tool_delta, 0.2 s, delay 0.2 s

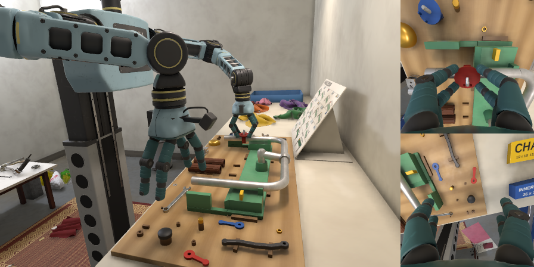R -58 199 438, -1 100 0, -54 0 -84, 112, tips 19 -66 131, 19 66 131, -19 66 131, -19 -66 131. L 160 275 967, 2 100 0, 95 -2 -31, 29, tips 19 23 131, 19 -23 131, -19 -23 131, -19 23 131. Base. Camera 364, -2 26 96, 100 6 0

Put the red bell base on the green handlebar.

R500500500500500500500t500500500i500500500m500500500r500500500 L500526500499500500485t500495499i500510497m500509498r500490497 B500500500
